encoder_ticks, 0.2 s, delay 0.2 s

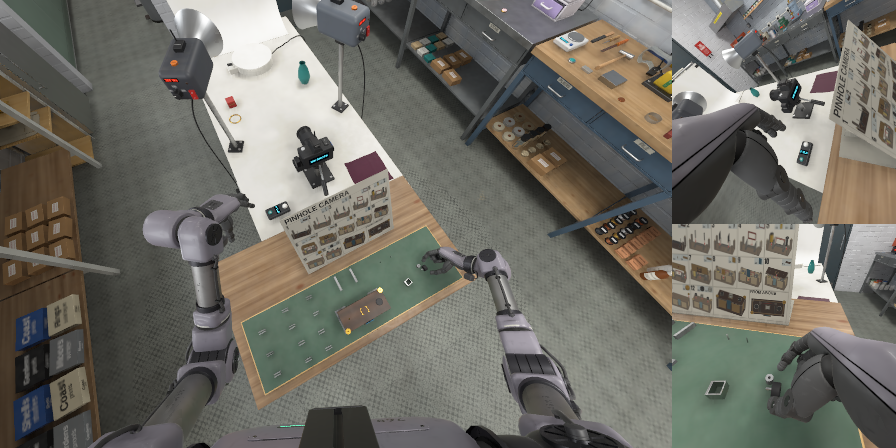R joints -2 33 70 82 -61 -38, 366 -380 53, -22 49 -84, 95 31 -7, 23, tips 15 20 125, 23 73 125, 5 44 74, -11 40 66, -27 38 59. L joints 8 10 122 21 -94 -10, 480 270 319, 0 0 -100, -94 34 0, 96, tips 15 12 123, 26 -105 124, 5 -106 125, -16 -106 122, -40 -102 103. Torso joints 732. Base. Head -3 69. Camera 216 -3 939, 36 -2 -93, -5 -100 0
2028,2418,2839,2982,1355,1617,23,15,20,125,23,73,125,5,44,74,-11,40,66,-27,38,59,2144,2162,3440,2284,982,1934,96,15,12,123,26,-105,124,5,-106,125,-16,-106,122,-40,-102,103,732,0,0,2048,2016,2830

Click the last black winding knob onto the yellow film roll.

2043,2395,2777,2979,1394,1597,23,15,20,125,23,73,125,5,44,74,-11,40,66,-27,38,59,2144,2162,3440,2284,982,1934,96,15,12,123,26,-105,124,5,-106,125,-16,-106,122,-40,-102,103,732,0,0,2048,2015,2830
